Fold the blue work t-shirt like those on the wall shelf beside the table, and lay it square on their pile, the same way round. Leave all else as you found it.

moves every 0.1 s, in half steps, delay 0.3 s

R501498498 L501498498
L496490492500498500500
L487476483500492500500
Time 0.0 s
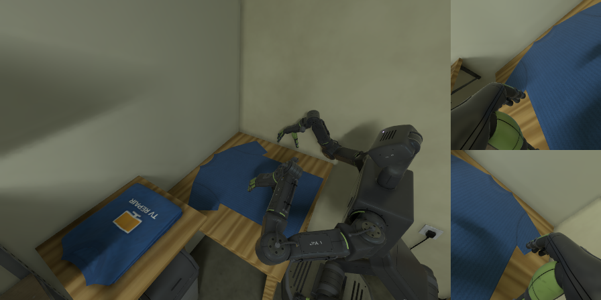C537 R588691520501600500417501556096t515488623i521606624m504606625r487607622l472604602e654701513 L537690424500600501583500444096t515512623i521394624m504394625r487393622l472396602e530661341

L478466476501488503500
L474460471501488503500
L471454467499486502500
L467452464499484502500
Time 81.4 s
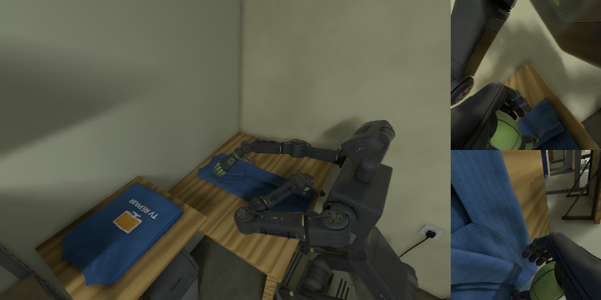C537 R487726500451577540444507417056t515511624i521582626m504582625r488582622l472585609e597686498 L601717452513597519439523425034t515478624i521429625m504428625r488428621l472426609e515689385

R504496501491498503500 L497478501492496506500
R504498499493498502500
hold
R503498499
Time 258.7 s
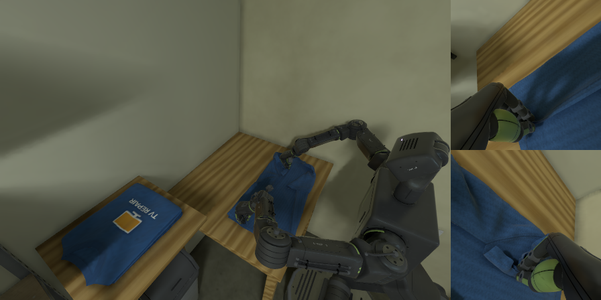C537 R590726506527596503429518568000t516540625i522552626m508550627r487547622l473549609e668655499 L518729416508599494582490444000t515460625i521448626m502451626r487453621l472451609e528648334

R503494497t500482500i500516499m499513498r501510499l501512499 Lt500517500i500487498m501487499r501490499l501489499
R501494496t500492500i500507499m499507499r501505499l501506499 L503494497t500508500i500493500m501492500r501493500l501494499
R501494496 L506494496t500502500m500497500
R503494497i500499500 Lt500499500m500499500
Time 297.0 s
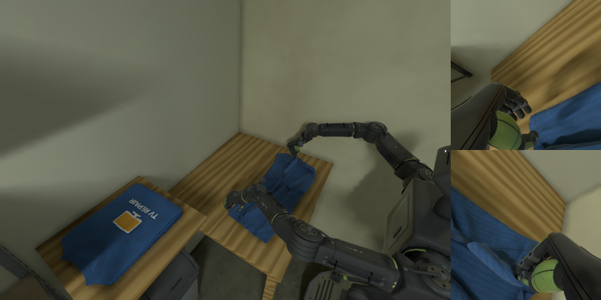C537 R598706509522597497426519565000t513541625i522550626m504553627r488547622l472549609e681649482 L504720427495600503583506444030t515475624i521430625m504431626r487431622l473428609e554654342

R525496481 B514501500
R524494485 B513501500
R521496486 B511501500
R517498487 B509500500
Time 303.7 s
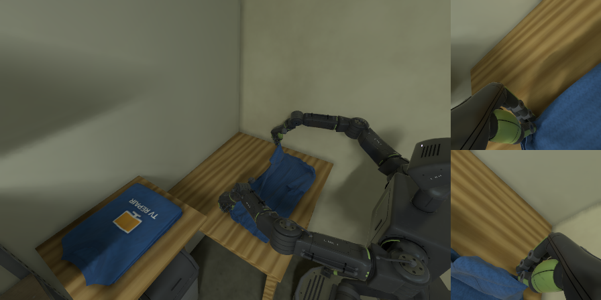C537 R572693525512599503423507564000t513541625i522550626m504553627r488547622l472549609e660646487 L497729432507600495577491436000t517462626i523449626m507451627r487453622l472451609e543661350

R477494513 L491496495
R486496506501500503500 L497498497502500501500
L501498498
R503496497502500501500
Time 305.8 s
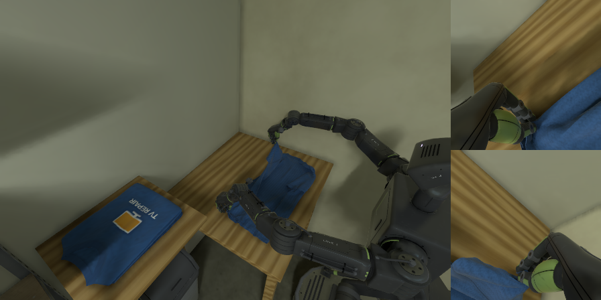C537 R570693526510599505423505564000t513541625i522550626m504553627r488547622l472549609e656647486 L494729432506600496577493437000t517462626i523449626m507451627r487453622l472451609e543662351

R539512471498502493500 L496498499
R539516471498502493500
R540522469499502491500 L499498497
R537528470499502491500 L497500497
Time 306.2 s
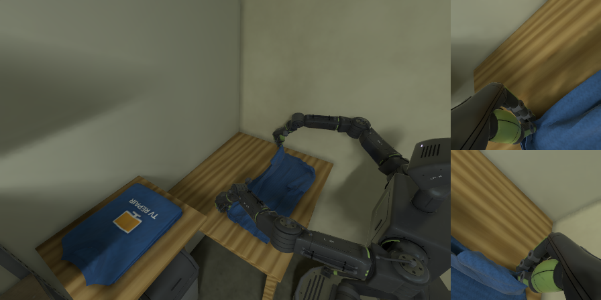C537 R577695521516599504424510565000t513541625i522550626m504553627r488547622l472549609e662645487 L493729432506600496577493437000t517462626i523449626m507451627r487453622l472451609e543661352

R536532472499502491500
R534534473497500491500e514504502 L499498497
R531534476499500491500 L499498497
R528534480499502491500 L499500497
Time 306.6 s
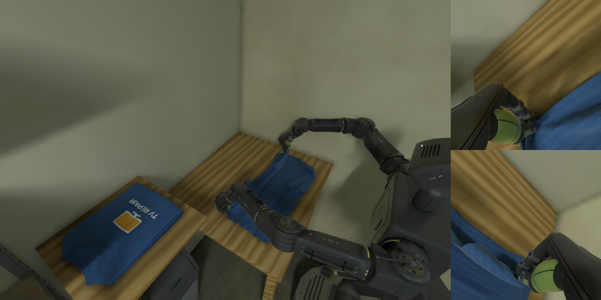C537 R586701515522598502426515566000t513541625i522550626m504553627r488547622l472549609e669647489 L492729432506600496577493437000t517462626i523449626m507451627r487453622l472451609e544662353

R525536481499502489500 L497500497501500503500
R523538482499502491500
R519538485499502491500 L499498497
R517538487499500491500 L499500497
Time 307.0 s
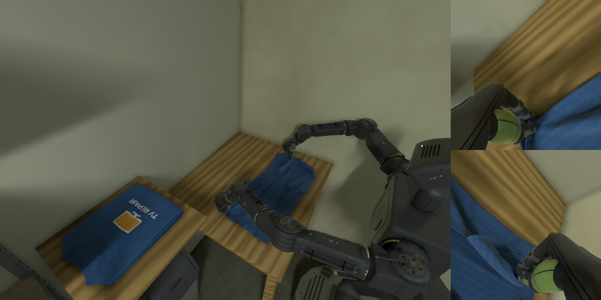C537 R593709510529596501428521566000t513541625i522550626m504553627r488547622l472549609e673648489 L492730433506600496577493437000t517462626i523449626m507451627r487453622l472451609e544662353

R513536487498500493500
R509536490500502494500 L499500497
R509534492500502494500
R507532492499500496500e487508500 L501500498502500501500
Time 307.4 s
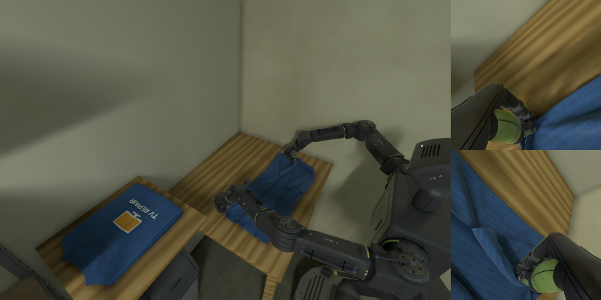C537 R597718507535594499430526566000t513541625i522550626m504553627r488547622l472549609e673651490 L491730433505600497577494437000t517462626i523449626m507451627r487453622l472451609e544663353

R506528494499500496500e492504499
R504516495t505532485
hold
hold
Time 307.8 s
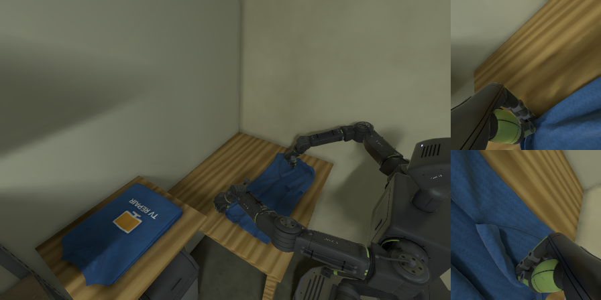C537 R599726506539592499432530567000t513541625i522550626m504553627r488547622l472549609e672654490 L491730433505600497577495437000t517462626i523449626m507451627r487453622l472451609e544663354

L501498496
hold
hold
hold
L502498494
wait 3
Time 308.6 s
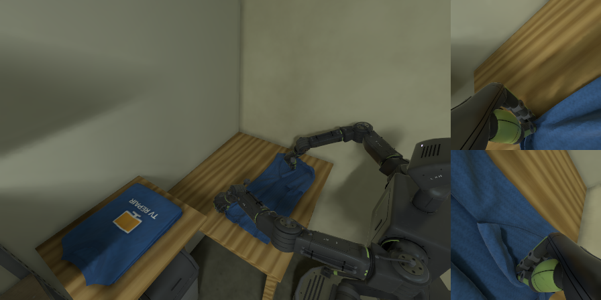C537 R599727506539592498432530567000t513541625i522550626m504553627r488547622l472549609e671654490 L491730433505600497577495437000t517462626i523449626m507451627r487453622l472451609e544663353

Rt505528487i497485493m501491495r500502500l500502501 L498498499501500503500t502469486i496515493m498509495r500498500l500498500
Rt503511495i498498499m500501498r500507500l499510501 L497496501t500486494i498502499m497498498r500493500l499492501
Rt502490500i499513500m500512499r499517501l499516501 L498496499501500503500t498507498i497488500m498486499r499483500l499481501
Rt501482500i500517500r500520500l500517500 L498496499503500503500t497515499i496483500m499482500r500481501l500479500
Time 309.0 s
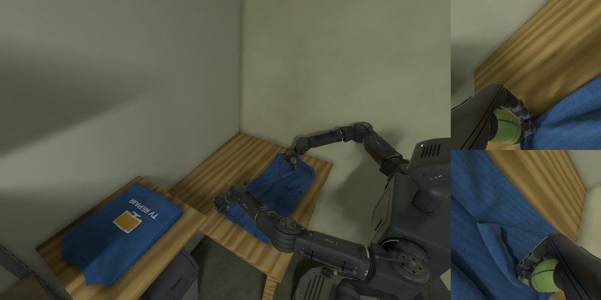C537 R599727506539592498432530567000t513541625i522550626m504553627r488547622l472549609e671654490 L491730433504600497577495437000t517462626i523449626m507451627r487453622l472451609e544663353

Rt502480500i499518499m500513499r500515500 L496496501503500503500t498519500i497482498m500485499r501487500l501485499
Rt500487500i499511499m500508500r500508499l501507499 L496496501501500503500t499512501i499489499m500490500r501491500l501494499
Rt500496500i499503500m500504500l501505499 L497496501501500503500t500503500i499496500m500496500l501498499
R501496498r500502500 L500492500503500505500
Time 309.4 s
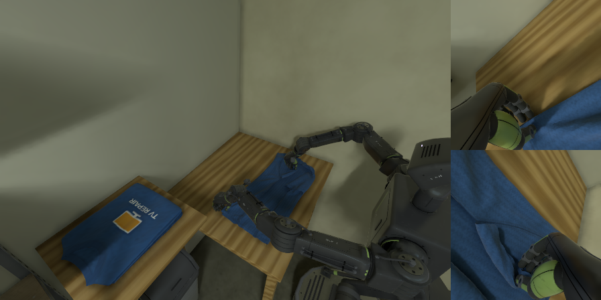C537 R599727506539592498432530567018t515531625i522563626m504564626r487564622l471565610e671654490 L490730433502600499577498437017t515469624i522437626m504437626r487436622l471432610e544663353

R501486498503506503500 L506474500504504506500
R501476496506512506500t500501500 L511452499504508506500i500501500
R502472494506514506500 L516446501504510508500
R502472494506516506500 L520452502504512508500
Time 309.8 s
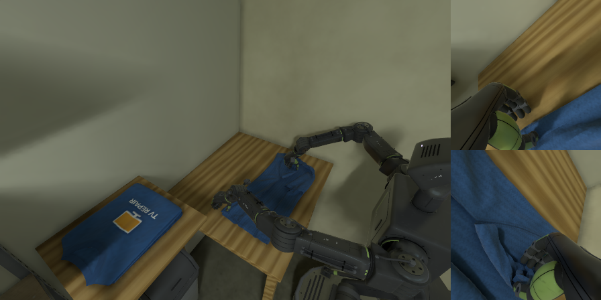C537 R599727506539592498432530567031t515523624i521570626m504569625r487570621l472572609e671654490 L489729434500600500577500436030t515476624i521430625m504431625r488430622l473428609e544663353

R503472497508518507500 L523464507504512506500
R503472497508518507500 L524476512503510505500
R503474497508520509500 L529482520501510504500
R503476497505520510500 L534482524501510503500
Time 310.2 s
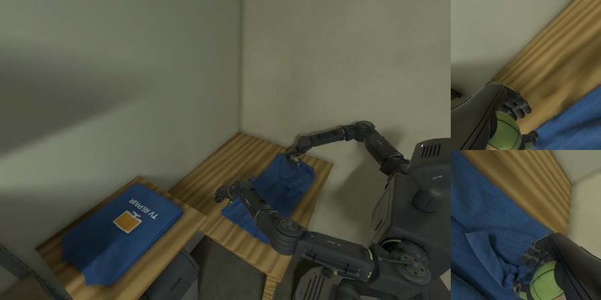C537 R599722505534594499439523576030t515524624i521569626m504569625r487570622l472572609e672652490 L492719435494600504572507431030t515476624i521431625m504431625r488430622l473428609e542656348

R506476496505520510500 L539482529501510503500e508488515
R506476494505522510500 L541484534501510504500e511486525
R508478494503522509500 L544486539501510504500
R508480494503522509500 L547488544503510503500
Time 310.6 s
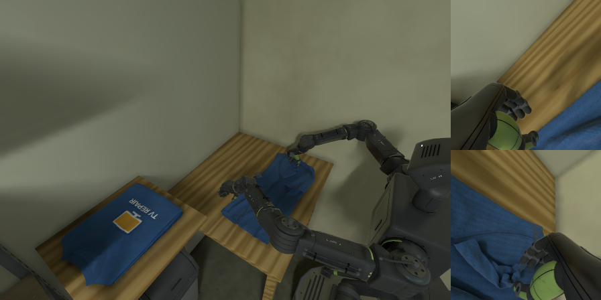C537 R599717505528596499450515585030t515524624i521569626m504569625r487570622l472572609e674651490 L499715440492600505566509425030t515476624i521431625m504431625r488430622l473428609e542654348

R508480494503522509500e503490499 L550488548503510503500
R508482494503520509500 L553492551501510504500
R509484492503520509500 L554492555501508504500
R511484493504520508500 L556494556501508503500e529500553
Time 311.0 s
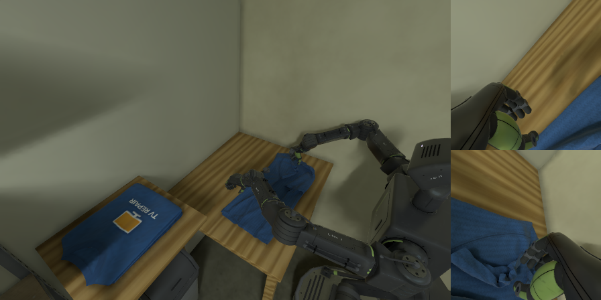C537 R601712505520598498464509593030t515524624i521569626m504569625r487570622l472572609e676650490 L509712450490599507560512421030t515476624i521431625m504431625r488430622l473428609e544652353

R509486492504518508500 L556494556501510503500
R509490492504518508500 L551494556501508504500
R509492492502516507500 L550498554501508503500
R508494494502514507500 L547496549501506503500e534524545
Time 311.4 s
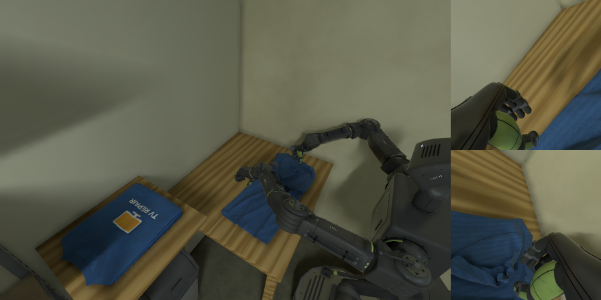C537 R602709504513599498479504598030t515524624i521569626m504569625r487570622l472572609e677649490 L520711463488599508554514417030t515476624i521431625m504431625r488430622l473428609e550652363

R506494496 L529496528501504503500e521520526
hold
R499496496
hold
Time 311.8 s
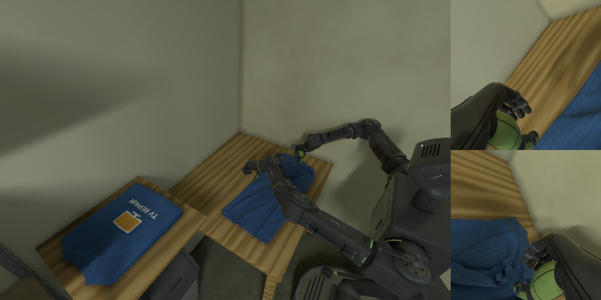C537 R604708503507600499490502599030t515524624i521569626m504569625r487570622l472572609e678649490 L531711475486599509549515414030t515476624i521431625m504431625r488430622l473428609e557654373

hold
hold
L503496499
R501500498
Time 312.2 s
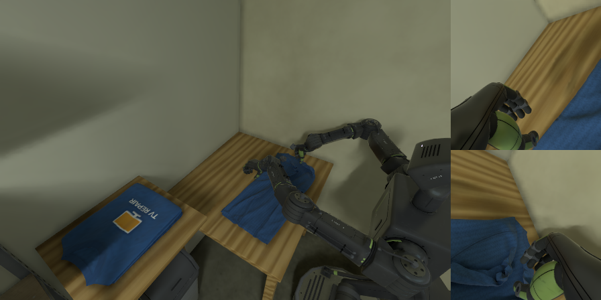C537 R604708503508600499490502599030t515524624i521569626m504569625r487570622l472572609e678649490 L531711475486599509549515414030t515476624i521431625m504431625r488430622l473428609e557655374

hold
hold
hold
L499498496
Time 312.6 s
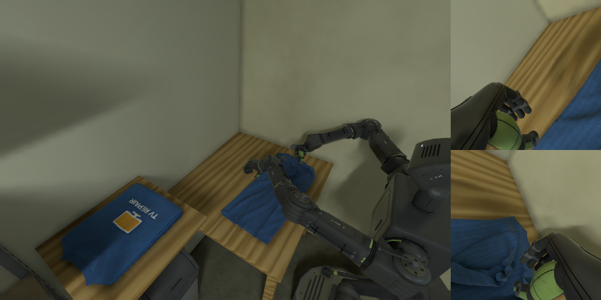C537 R604709503508600499490502599030t515524624i521569626m504569625r487570622l472572609e678649490 L531711475486598509549515414030t515476624i521431625m504431625r488430622l473428609e558655374

R499496496 B500500499
R497496495 L498498493 B500500498
R494498494 L497496491500498500500 B501500497
R494498494500498500500 L495496488 B501500496
R492498493 L494498486502498501500 B501500495
R490496491500498500500 L494498486502498501500 B501500494
R489496488500496500500 L491496482500496500500 B501500493
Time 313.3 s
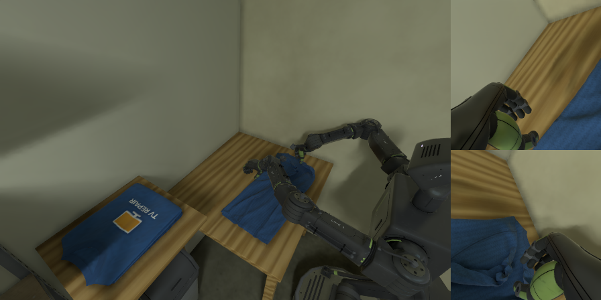C537 R604709503508600499490502599030t515524624i521569626m504569625r487570622l472572609e678649490 L531711475486598509549515414030t515476624i521431625m504431625r488430622l473428609e557655374

R489498490 L492498480 B501500492
R487498489500496500500 L490498480500496500500 B502500491
R483496488500496500500 L488498477500496500500 B502500490
R481498488500496500500 L487498477500496500500 B502500489
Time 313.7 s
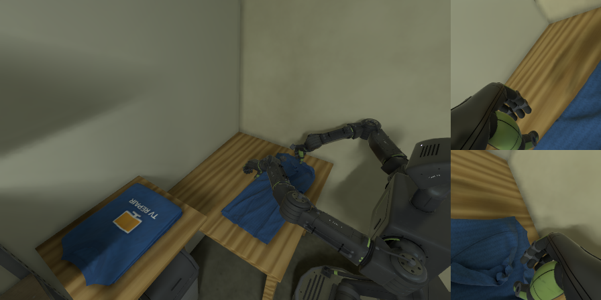C537 R604708503508600499490502599030t515524624i521569626m504569625r487570622l472572609e678649489 L531711475485598510549516414030t515476624i521431625m504431625r488430622l473428609e555654373

R482498486500496500500 L485498474500496500500 B502500488
R480496485502494501500 L484496472500494500500 B503500487
R480496485502494501500e480490498 L485496470500494500500 B503500487
R478498484500494500500 L483498469500494500500 B502500486
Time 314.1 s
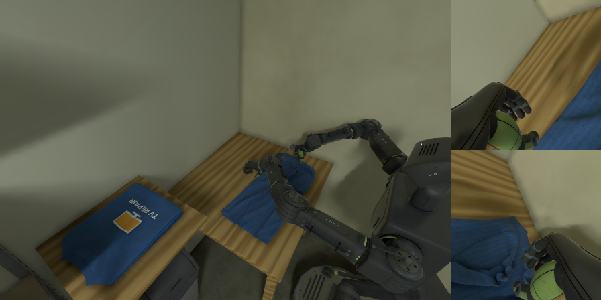C537 R604709503508600499490502599030t515524624i521569626m504569625r487570622l472572609e678649489 L531711475486598510549516414030t515476624i521431625m504431625r488430622l473428609e552654373

R475498481500494500500 L481498467500494500500 B502501485
R475496481500494500500 L482496465500494500500e486488479 B503501484
R473496481500494500500 L480496464500494500500 B503500483
R470498482500494500500 L478498465500492500500 B503500483
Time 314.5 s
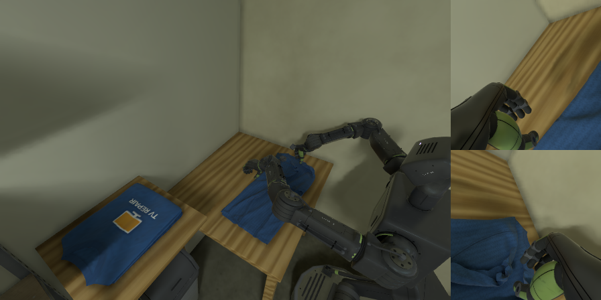C537 R604709503508600499489502599030t515524624i521569626m504569625r487570622l472572609e678647488 L531711475486598510549516414030t515476624i521431625m504431625r488430622l473428609e548652373

R471498480500492500500 L478498464500492500500 B504500482
R469498478500492500500 L477496459500492500500 B504500481
R469498479500492500500 L476498458500492500500 B504500480
R468496477502492501500 L476498458500492500500 B504500480
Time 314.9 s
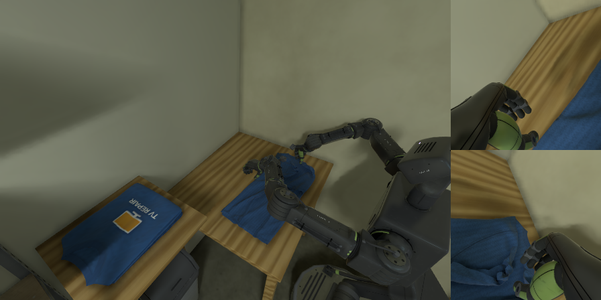C537 R603709502508600499490502599030t515524624i521569626m504569625r487570622l472572609e678647488 L531711475486598510549516414030t515476624i521431625m504431625r488430622l473428609e543650374

R468496477502492501500 L474498456500492500500 B504500479
R466498476500492500500 L474498456500492500500e482492465 B503500479
R466498476500490500500 L473498453500492500500e483488467 B504500478
R464496476500490500500 L473496453500492500500 B504500478
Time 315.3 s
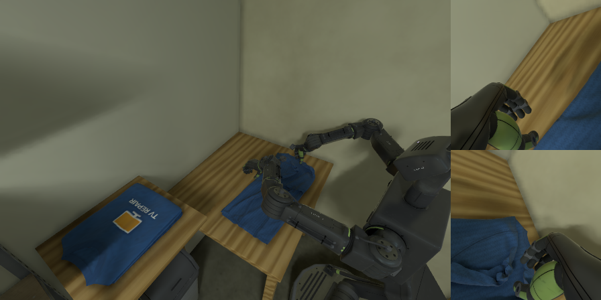C537 R604709503508600499490502599030t515524624i521569626m504569625r487570622l472572609e678647487 L531711475486598510549516414030t515476624i521431625m504431625r488430622l473428609e538649375

R461498477500490500500e464496495 L473498453500490500500 B504500477
R462500475499492502500e464496495 L471500453500490500500 B504500477
R464496474499492502500e466498495 L471498453500490500500 B505500477
R462496473500490500500e466500495 L472496451500490500500 B505500476
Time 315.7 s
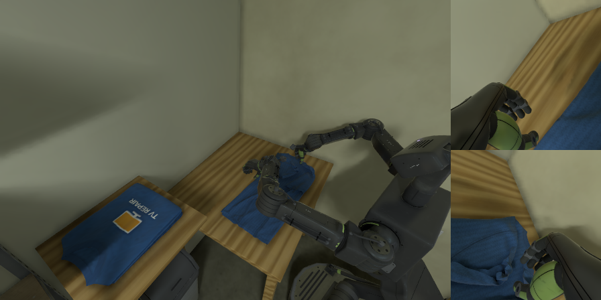C537 R604708503508600499489502599030t515524624i521569626m504569625r487570622l472572609e678647486 L531710475486598510548516414030t515476624i521431625m504431625r488430622l473428609e533647376

R462498475500490500500e464502495 L472498451500490500500 B504501476
R462498475500490500500e464502495 L470498450498490499500 B504501476
R461498473502490501500e462502494 L470498448500490500500 B505500475
R460498474502490501500e462502494 L470498450500490500500 B505500475
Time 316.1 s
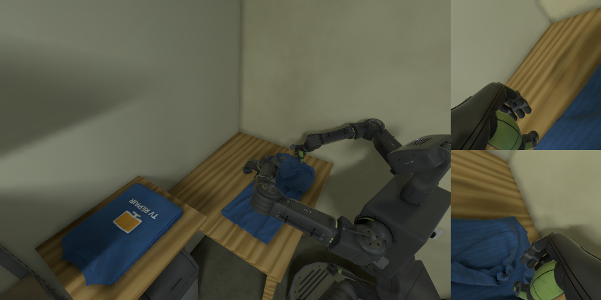C537 R603708502508600499490502599030t515524624i521569626m504569625r487570622l472572609e678646484 L531711475486598510549516414030t515476624i521431625m504431625r488430622l473428609e528646377

R461500477500490500500e468498494 L471498453498490499500 B504500475
R462498475499490502500 L472496451499490502500 B504500475
R462496473500490500500 L473498447499490502500 B505500475
R462496475500490500500 L472498449500490500500 B505500475
